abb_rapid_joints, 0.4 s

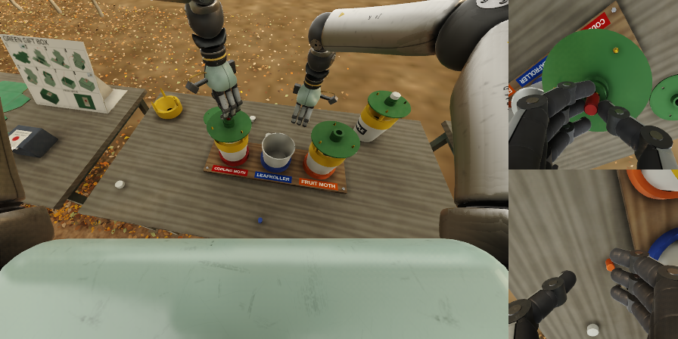R joints 109 18 -129 69 -65 28 -14, 654 -195 126, 0 0 -100, -91 41 0, 37, tips 0 -28 145, 23 26 146, 0 27 147, -23 26 146. L joints 123 17 -120 89 -70 37 22, 555 88 248, -8 -6 -99, 74 67 -10, 11, tips 0 13 145, 23 -7 144, 0 -15 148, -23 -8 145. Torso joints 697. Base. Head 0 60. Camera 124 0 626, 49 0 -87, 0 -100 0
T_ROB_R: MoveAbsJ [108.7,17.9,-128.9,69.2,-64.7,28.0,-14.2], vmax, fine, tool0;
T_ROB_R: g_MoveTo 36.6;
T_ROB_R: Set_thumb [0.0,-27.7,144.7];
T_ROB_R: Set_index [23.0,26.0,146.2];
T_ROB_R: Set_middle [0.0,26.6,146.6];
T_ROB_R: Set_ring [-23.0,25.6,146.1];
T_ROB_L: MoveAbsJ [123.2,16.8,-119.6,88.7,-70.0,37.4,21.6], vmax, fine, tool0;
T_ROB_L: g_MoveTo 10.5;
T_ROB_L: Set_thumb [0.0,12.9,144.9];
T_ROB_L: Set_index [23.0,-7.4,144.5];
T_ROB_L: Set_middle [0.0,-15.3,147.8];
T_ROB_L: Set_ring [-23.0,-8.3,145.1];
Set_torso [697.1];
Set_base [0.0,0.0,0.0];
Set_head [-0.1,60.1];

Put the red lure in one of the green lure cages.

T_ROB_R: g_MoveTo 36.1;
T_ROB_R: Set_thumb [0.0,-27.5,144.7];
T_ROB_R: Set_index [23.0,25.8,146.0];
T_ROB_R: Set_middle [0.0,26.7,146.2];
T_ROB_R: Set_ring [-23.0,25.9,145.9];
T_ROB_L: MoveAbsJ [122.3,17.1,-119.6,89.2,-69.4,36.3,22.1], vmax, fine, tool0;
T_ROB_L: g_MoveTo 0.0;
T_ROB_L: Set_thumb [0.0,9.4,143.4];
T_ROB_L: Set_index [23.0,-7.1,144.3];
T_ROB_L: Set_middle [0.0,-8.3,145.3];
T_ROB_L: Set_ring [-23.0,-9.1,145.2];
Set_base [0.1,-0.1,0.0];
